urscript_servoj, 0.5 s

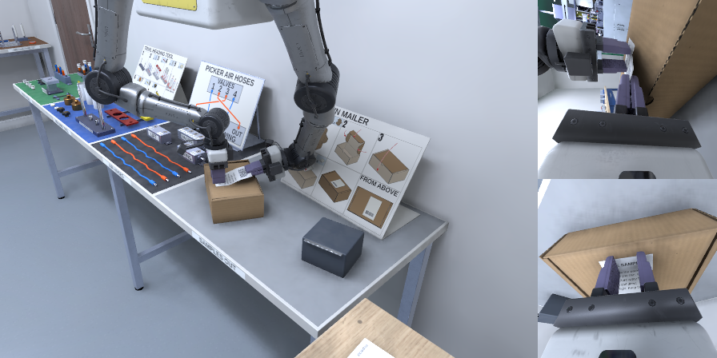R joints 12 20 -124 103 -1 -79 -27, -66 -75 93, 0 0 -100, -52 -85 0, 30. L joints -37 -1 -64 32 30 81 -127, -151 -25 101, 84 -51 -21, -18 11 -98, 0. Torso joints 676. Base. Camera 577 788 688, -61 -62 -49, -71 71 0
servoj([0.2139, 0.3557, -2.1664, 1.7907, -0.0178, -1.3807, -0.4682]) # right
rq_move(175) # right
servoj([-0.6438, -0.0140, -1.1213, 0.5666, 0.5228, 1.4172, -2.2083]) # left
rq_move(254) # left
set_torso([0.676])
set_base([0.000, 0.000, 0.0000])

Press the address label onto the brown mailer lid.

servoj([0.2133, 0.3545, -2.1657, 1.7820, -0.0168, -1.3727, -0.4685]) # right
servoj([-0.6479, -0.0080, -1.1209, 0.5810, 0.5228, 1.4105, -2.2128]) # left
rq_move(213) # left
set_base([0.000, 0.000, -0.0002])
